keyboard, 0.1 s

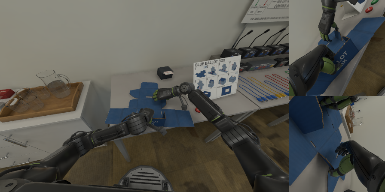R 113 522 466, -8 87 49, -99 -3 -10, 62, tips 15 2 123, 21 79 125, 4 79 125, -12 80 122, -27 82 109. L 29 519 290, 4 99 12, -36 12 -93, 0, tips 18 -36 123, 21 -49 125, 5 -44 124, -12 -47 122, -27 -49 109. Base. Head 3 46. Camera 573, 0 72 69, 100 0 0

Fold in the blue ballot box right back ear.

R> a8 f1 x6 thumb 0 2 0
